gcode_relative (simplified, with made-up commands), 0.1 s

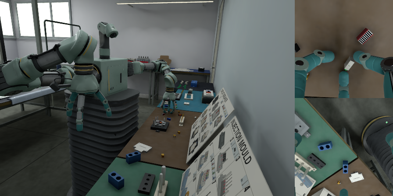R 314 -477 241, 0 0 -100, -49 87 0, 142, tips 0 -82 147, 71 41 147, -71 41 147. L 328 348 19, 0 0 -100, -71 -70 0, 38, tips 0 27 147, 23 -14 147, -23 -14 146. Base. Camera 763 -942 485, -41 87 -26, 90 44 4

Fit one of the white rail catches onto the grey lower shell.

T2 G91 G1 X0.0 Y0.0 Z0.0 A0.0 B0.0 C0.0 S28.8
T2 M100 (thumb) 0.0 -1.0 0.0
T2 M100 (index) 0.0 1.0 0.0
T2 M100 (middle) 1.0 0.0 0.0
